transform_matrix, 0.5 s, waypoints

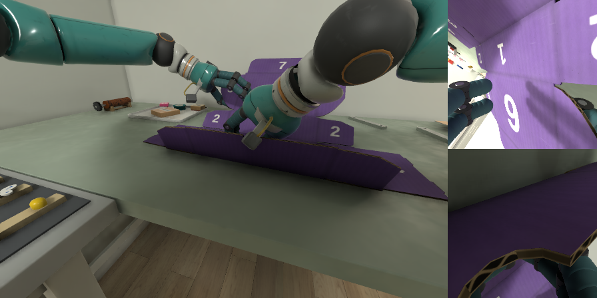R 513 68 820, 52 54 -66, 1 78 63, 0, tips 0 -4 144, 12 3 146, -12 2 147. L 658 80 874, 13 -84 -52, 76 42 -50, 62, tips 0 40 139, 12 -39 140, -12 -39 140. Base. Head 13 25. Camera 186 21 954, 88 20 -42, 23 -97 0
right matrix: -0.853 0.007 0.523 0.513 0.335 0.776 0.535 0.068 -0.401 0.631 -0.664 0.820; gripper: 0.000; thumb: 0.000 -0.004 0.144; index: 0.012 0.003 0.146; middle: -0.012 0.002 0.147
left matrix: -0.639 0.759 0.126 0.658 0.334 0.422 -0.843 0.080 -0.693 -0.497 -0.523 0.874; gripper: 0.062; thumb: 0.000 0.040 0.139; index: 0.012 -0.039 0.140; middle: -0.012 -0.039 0.140
base: 0.000 0.000 0.000
head: 0.228 0.437

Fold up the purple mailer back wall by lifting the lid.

right matrix: -0.855 0.014 0.518 0.513 0.332 0.782 0.527 0.068 -0.398 0.623 -0.674 0.812; thumb: 0.000 -0.002 0.143; index: 0.012 -0.003 0.144; middle: -0.012 -0.003 0.145
left matrix: -0.339 0.940 0.028 0.616 0.484 0.200 -0.852 0.093 -0.807 -0.275 -0.523 0.887; gripper: 0.061; index: 0.012 -0.039 0.141
